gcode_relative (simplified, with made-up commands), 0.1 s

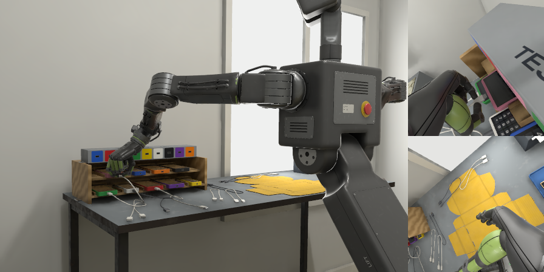R 470 -418 270, -4 91 -42, 55 -33 -77, 96, tips 15 -12 123, 21 106 124, 4 106 125, -13 107 122, -28 104 102. L 586 433 84, 8 1 -100, -4 -100 -1, 2, tips 18 -34 107, 18 -56 108, 7 -45 62, -10 -43 56, -22 -42 51. Base. Camera -733 999 303, 81 -58 -5, -58 -82 1

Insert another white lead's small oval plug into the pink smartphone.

T2 G91 G1 X2.5 Y-0.3 Z-0.1 A0.0 B0.0 C0.0 S0.0
